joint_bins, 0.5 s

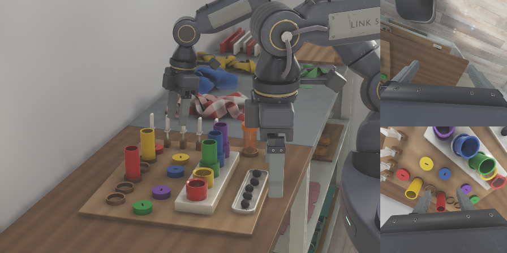R joints 1 36 -1 78 -16 59 -27, 573 -247 170, 13 9 -99, -51 86 1, 56. L joints 10 -1 -3 91 -20 85 -12, 361 381 325, 0 0 -100, 0 100 0, 110. Torso joints 586. Base. Camera 415 1267 758, 8 -92 -37, -100 -7 -2

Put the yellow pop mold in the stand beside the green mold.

145 193 123 14 129 185 106 130 128 128 128 128 128 128 128 255 128 128 128 128
